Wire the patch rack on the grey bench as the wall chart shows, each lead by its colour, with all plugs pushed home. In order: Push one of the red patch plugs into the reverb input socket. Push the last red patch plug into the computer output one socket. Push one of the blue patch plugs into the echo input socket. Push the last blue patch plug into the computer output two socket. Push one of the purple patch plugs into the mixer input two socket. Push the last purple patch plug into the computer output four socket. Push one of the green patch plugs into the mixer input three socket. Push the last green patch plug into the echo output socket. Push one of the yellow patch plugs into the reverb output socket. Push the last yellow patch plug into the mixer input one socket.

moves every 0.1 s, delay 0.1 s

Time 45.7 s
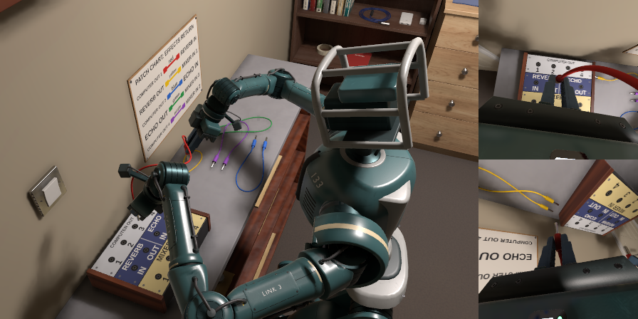C543 R460715483446582482532500405013e532701551 L436708419448582525544500590013e485683340

B500508530
B500504516
hold
hold
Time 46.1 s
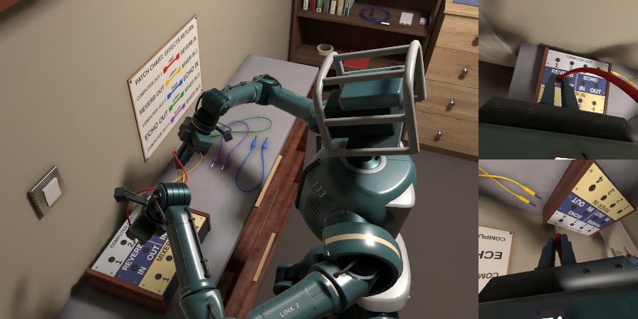C543 R456715471448582478540501408013e520701542 L437708405446582521537500593013e493683327

hold
hold
hold
R490500504 L487504505
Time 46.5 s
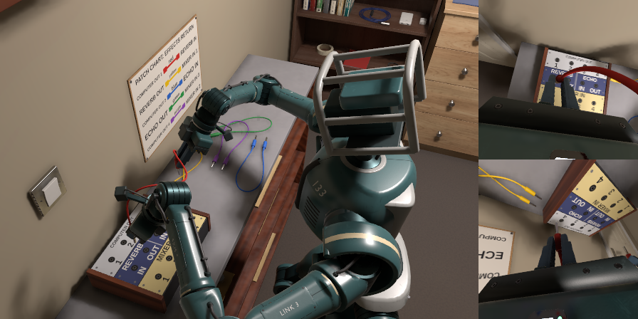C543 R456715471448582478539500408013e520701542 L437708406447582521537500593013e493683328

R479500508 L473509510
R475501509 L463516514
R476501508 L460522514
R480500507 L464530513
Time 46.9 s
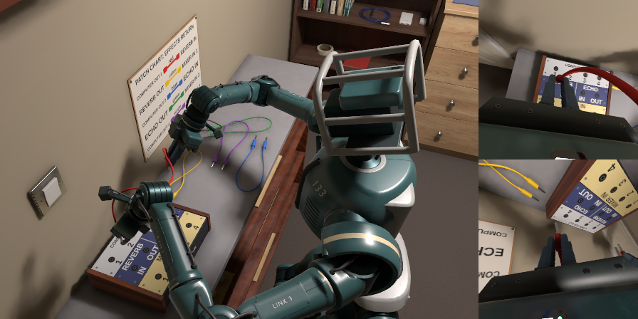C543 R448715474448582478540500408013e519701541 L425713411447582521537500593013e489685334

R484499506 L471537511
R490499504 L479537508e494515513
L485533505e497513508
L492528503e499512504
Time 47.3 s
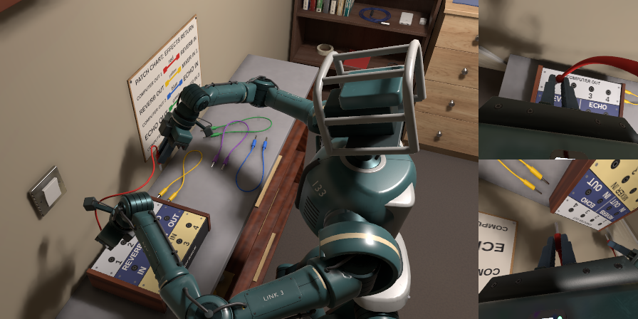C543 R442715476448582478539500408013e517701539 L413728415447582521537500593013e485692342

L497523501e500510501
L500513500
hold
hold
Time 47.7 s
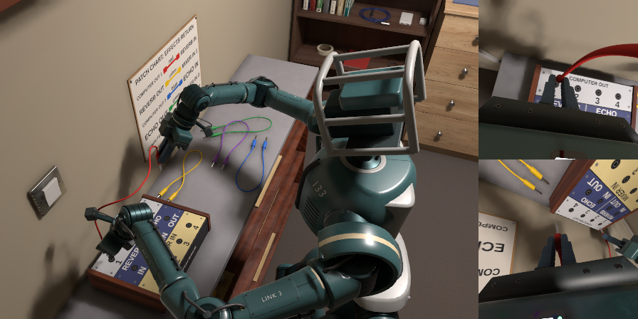C543 R442715476448582478539500408013e517701539 L412736415447582521537500593013e485696343

hold
L503505500
L505510500
L504511500
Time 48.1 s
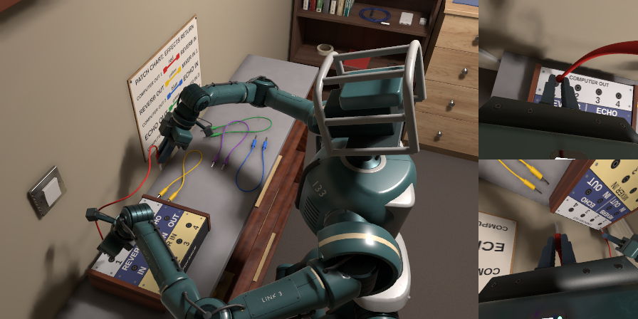C543 R442715476448582478539500408013e517701539 L413737415447582521537500593013e485696343

L502508499
L501507499
L500507500
L500507500
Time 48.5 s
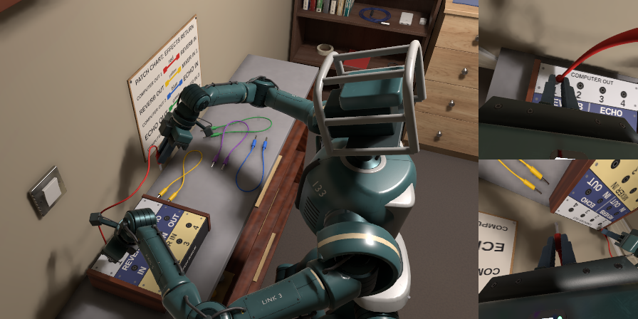C543 R442715476448582478539500408013e517701539 L414741415447582521537500593013e486698342

L500507500
hold
hold
hold
L500506499
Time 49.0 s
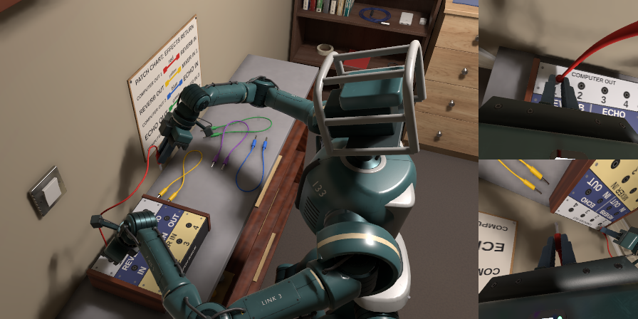C543 R442715476448582478539500408013e517701539 L414743415446582522537500593013e486699342

L500512499
L500516499
L500518499
L501519499
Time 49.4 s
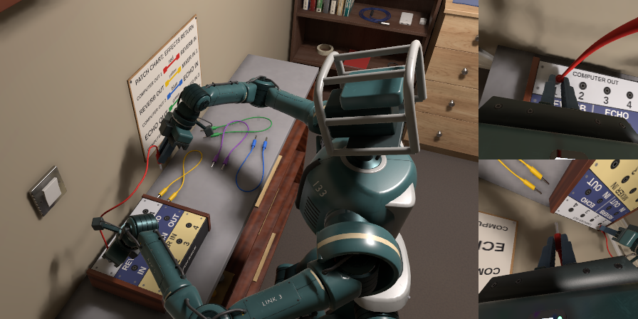C543 R442714476448582478539500408013e517701539 L414745415446581522537500593013e486700342

L501522499499500498500
hold
L501521499
hold
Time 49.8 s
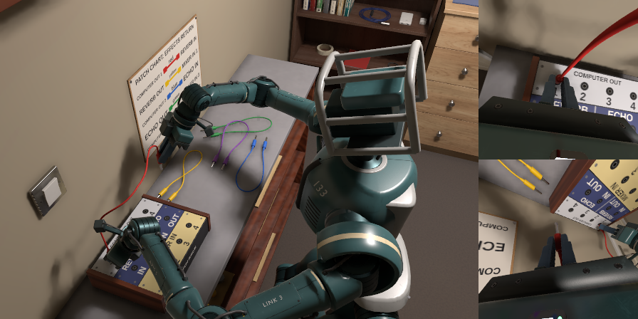C543 R442715476447582478539500408013e517701539 L413747415444580522537500593013e486702342

hold
L501511499
L501507499
L501504499
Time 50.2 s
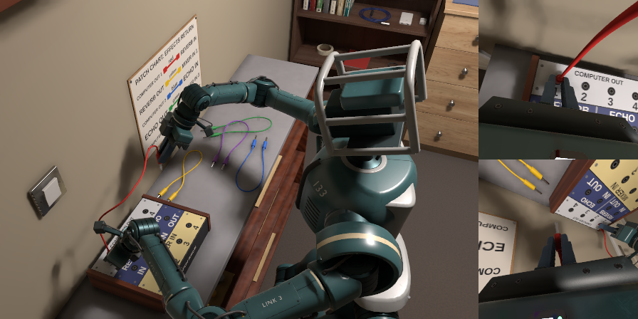C543 R442715476447582478539500408013e517701539 L413748415445580522537500593013e486702342

L501501499
L501498499
hold
hold
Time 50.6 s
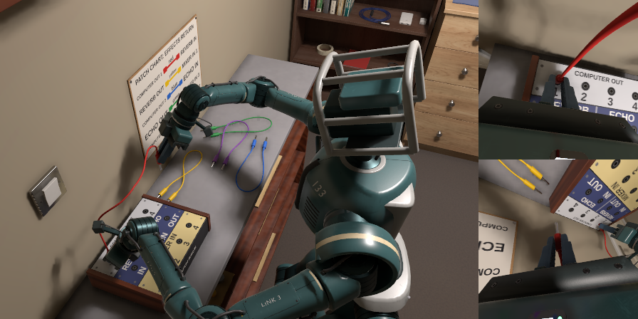C543 R442715476448582478539500408013e517701539 L413748415446581522537500593013e486702342

hold
L501499500500500500500
hold
hold
hold
L500500500
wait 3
L500500500500500500519
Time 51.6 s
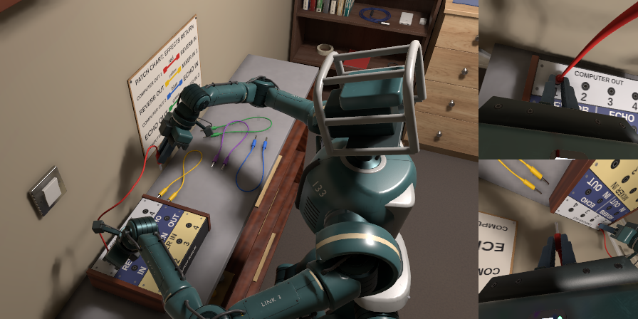C543 R442715476448582478539500408013e517701539 L413748415446581522537500593013e486702342

hold
hold
hold
L501499500
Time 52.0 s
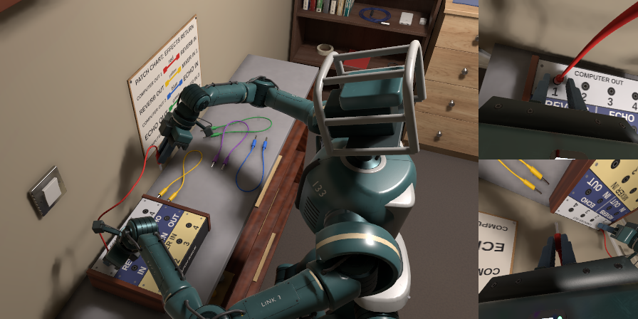C543 R442715476448582478539500408013e517701539 L413748415446581522537500593032e486702342

L507490498
L514477494500500499500
R500499489 L522466491
R499499473 L526460490
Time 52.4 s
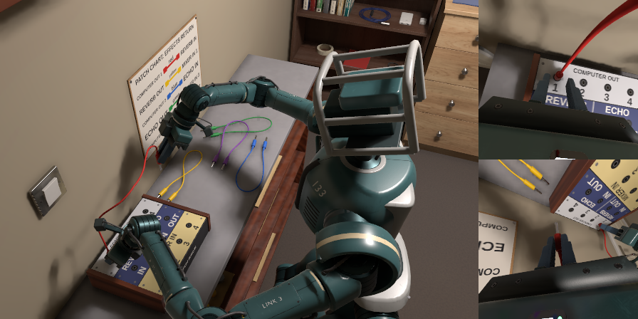C543 R442715476448582478539500408013e517701539 L416743414447582522537500593032e487700340

R497499458 L525456488
R496498448 L522451486e508476483
R496498444 L516449484e508474487
R497498442 L510448483
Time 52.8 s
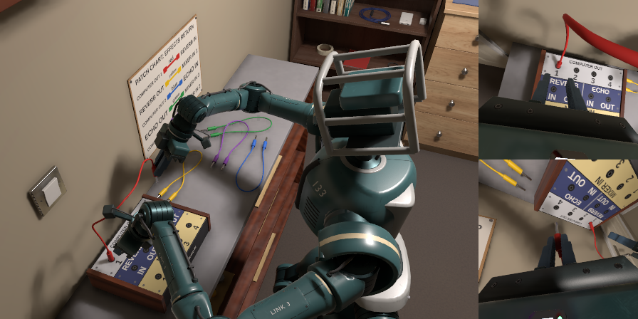C543 R441714460448582478539500408013e508700529 L427724409447582522537500593032e490692332

R496498442e477493455 L506449482
R496497441e481489455 L503448482
R496501442 L502454483
R493505443 L501462486
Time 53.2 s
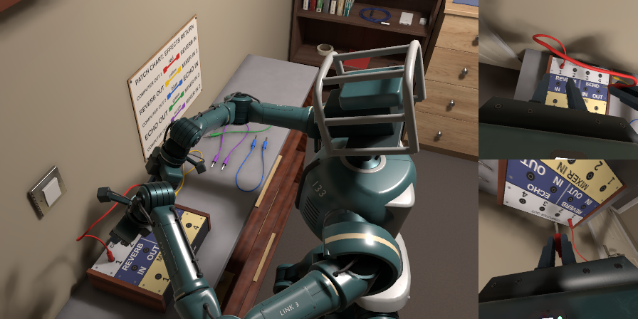C543 R439713435448582478539500408013e498697510 L430702401447582522537500593032e493682328

R488515449 L501469489
R484526458 L501475491
R483534473 L500484495
R485536486 L500493498
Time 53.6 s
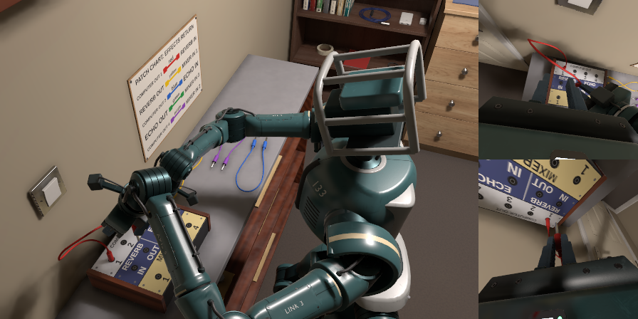C543 R434719413448583478539501408013e494697490 L430688396447582522538500593032e495677328

R489533495
R495529499
R499519500e501506503
Re500501502
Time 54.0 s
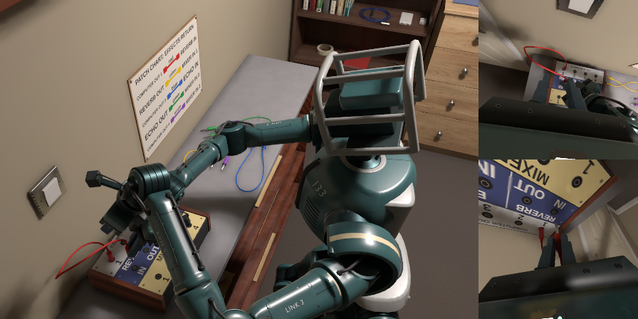C543 R429733409448582478539500408013e494704485 L430686395447582522538500593032e495676328

hold
hold
R500506500
R500511500
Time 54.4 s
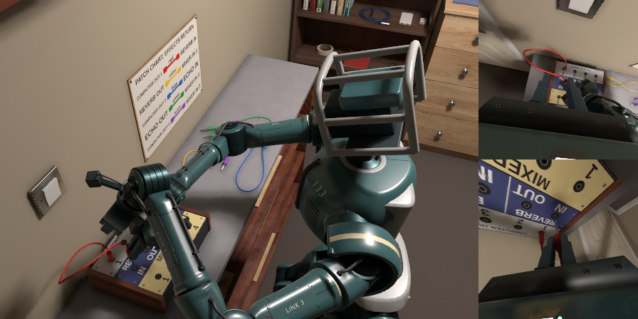C543 R429735409448582478539500408013e494704486 L430686395447582522537500593032e495676328

R500511500
R500507501
R500506500
R500507500
